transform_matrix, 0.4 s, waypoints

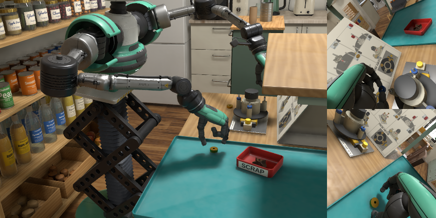R 490 -285 44, 1 -1 -100, 91 41 0, 30, tips 15 16 124, 15 77 126, 6 44 74, -10 40 66, -21 39 59. L 615 18 118, -1 0 -100, -78 62 1, 4, tips 17 -33 106, 18 -59 108, 7 -45 63, -10 -43 56, -22 -42 50. Base. Camera 685 -1207 558, -33 86 -39, 94 34 -5
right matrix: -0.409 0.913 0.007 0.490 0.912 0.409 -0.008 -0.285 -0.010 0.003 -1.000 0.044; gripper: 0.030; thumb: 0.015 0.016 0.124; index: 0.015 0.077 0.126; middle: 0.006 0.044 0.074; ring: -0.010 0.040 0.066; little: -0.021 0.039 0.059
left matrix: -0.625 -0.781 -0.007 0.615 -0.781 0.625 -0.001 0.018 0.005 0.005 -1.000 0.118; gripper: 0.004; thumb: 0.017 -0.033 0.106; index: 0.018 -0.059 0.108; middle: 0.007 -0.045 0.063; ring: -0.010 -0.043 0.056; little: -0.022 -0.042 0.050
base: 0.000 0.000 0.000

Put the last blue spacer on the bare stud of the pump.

right matrix: -0.409 0.912 0.007 0.490 0.912 0.409 -0.008 -0.284 -0.010 0.003 -1.000 0.044; index: 0.015 0.077 0.125; middle: 0.005 0.044 0.074; ring: -0.010 0.040 0.065; little: -0.021 0.039 0.060
left matrix: -0.628 -0.778 0.003 0.618 -0.778 0.628 0.002 0.016 -0.004 -0.001 -1.000 0.093; gripper: 0.000; thumb: 0.018 -0.038 0.104; index: 0.019 -0.053 0.105; middle: 0.007 -0.044 0.063; little: -0.021 -0.041 0.051
